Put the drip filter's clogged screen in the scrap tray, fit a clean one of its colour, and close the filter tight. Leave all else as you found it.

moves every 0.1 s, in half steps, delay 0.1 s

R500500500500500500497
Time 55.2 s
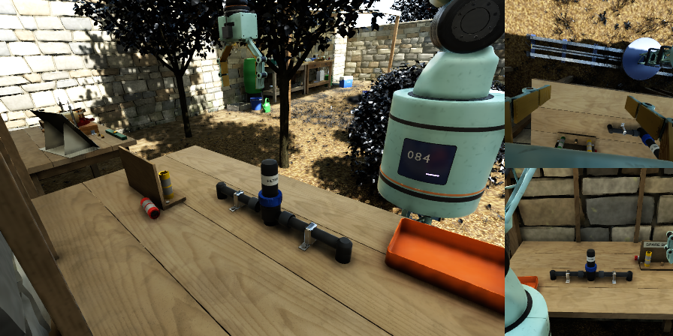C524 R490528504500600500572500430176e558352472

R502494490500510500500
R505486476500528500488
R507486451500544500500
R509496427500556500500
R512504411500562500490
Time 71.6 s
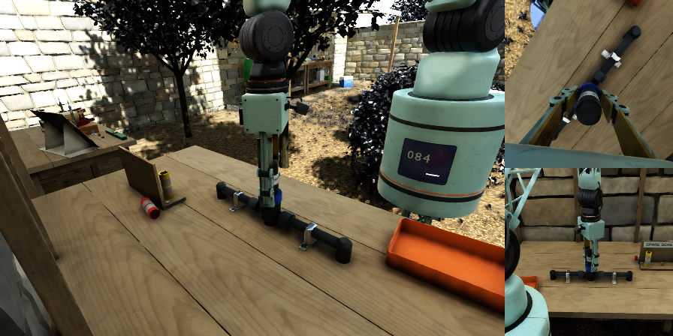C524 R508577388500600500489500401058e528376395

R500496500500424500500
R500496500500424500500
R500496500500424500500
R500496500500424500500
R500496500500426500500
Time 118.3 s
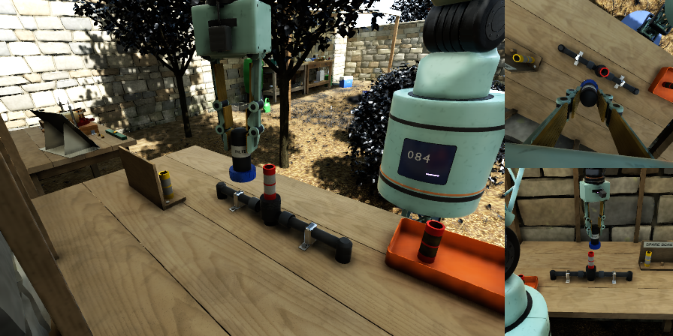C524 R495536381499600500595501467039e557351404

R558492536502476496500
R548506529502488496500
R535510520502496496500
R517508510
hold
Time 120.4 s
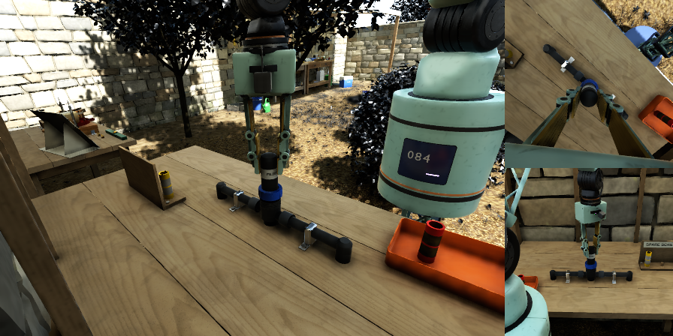C524 R507560388500600500598500482039e541363400

R502514501
hold
R500500500
hold
R500500500500500500533
hold
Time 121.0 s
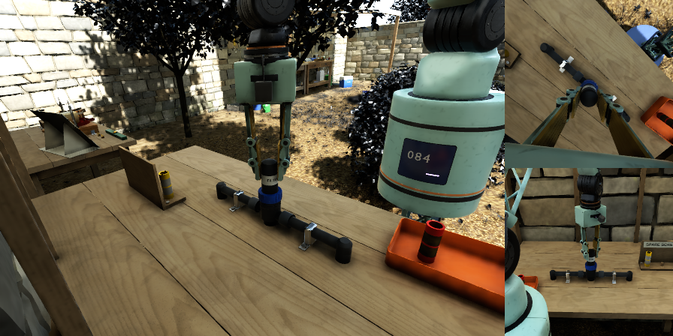C524 R508562388500600500598500482039e540364399

hold
hold
hold
hold
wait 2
R500516500500484500500
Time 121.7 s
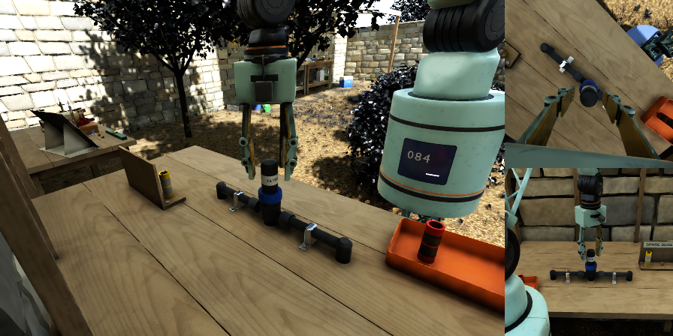C524 R508562388500600500598500482073e540364399

R500534500500468500500
R498548499500462500500
R500550500500462500500
R502544501500464500500
R500532500499466502500
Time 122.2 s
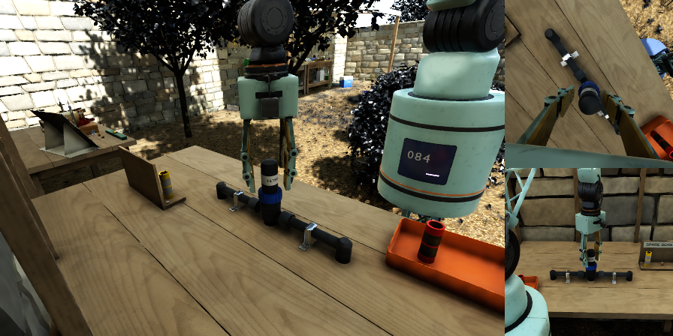C524 R508572388500600500599499512073e530373396

R500516500499478502500
R500504500
hold
R500498500500502500475
R500500500
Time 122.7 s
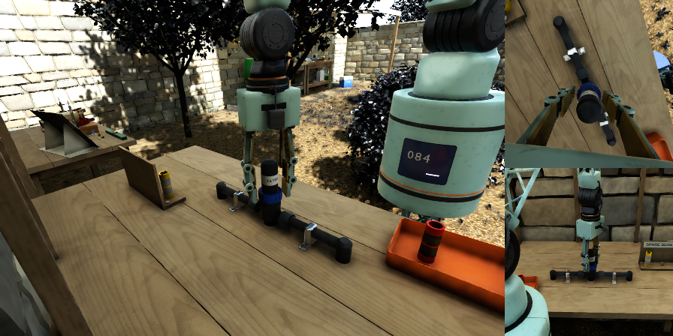C524 R508575388500600500597500525073e529375396

hold
hold
hold
hold
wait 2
R500500500500532500500
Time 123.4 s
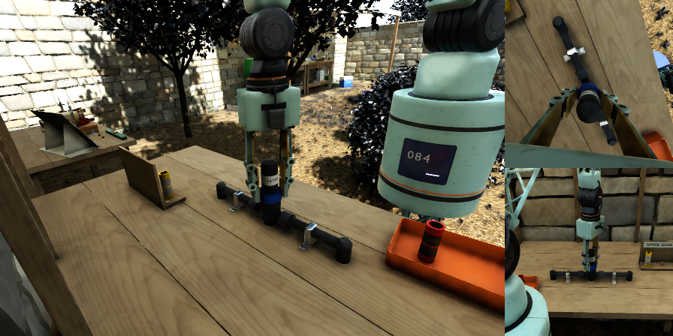C524 R508575388500600500597500524058e529375396

R500500500500564500500
R500500500500576500500
R500502500500576500500
R500502500500576500500
R500502500500576500500
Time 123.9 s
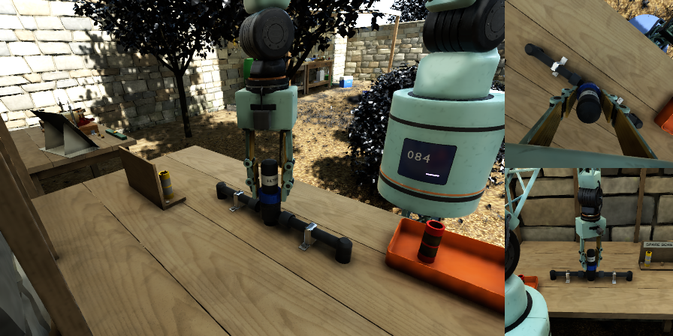C524 R508576388500600500590500457058e529375396

R500502500500576500500
R500502500500576500500
R500502500500576500500
R500502500500576500500
R500502500500576500500
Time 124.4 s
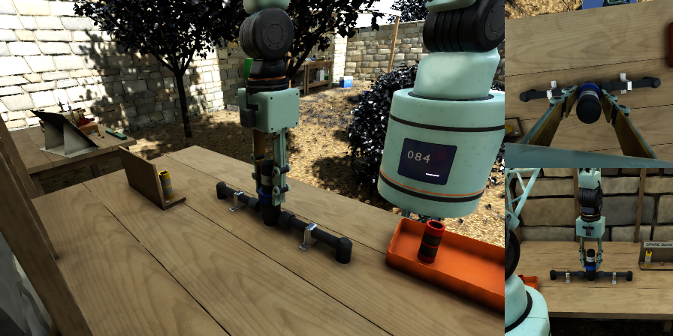C524 R508576388500600500539500408058e529375396

R500502500500576500500
R500502500500576500500
R500502500500576500500
R500502500500576500500
R500502500500576500500
